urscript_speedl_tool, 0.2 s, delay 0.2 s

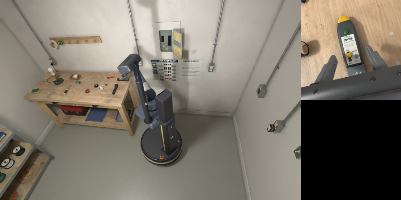R -563 1374 1713, -50 86 10, 19 0 98, 64. Base. Camera 2306, -9 74 67, 99 13 0

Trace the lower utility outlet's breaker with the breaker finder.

speedl(in_tool([-0.035, 0.002, 0.065, 0.00, 0.00, 0.00]), a=5)
rq_move(114)
set_base([0.000, 0.000, 0.00])
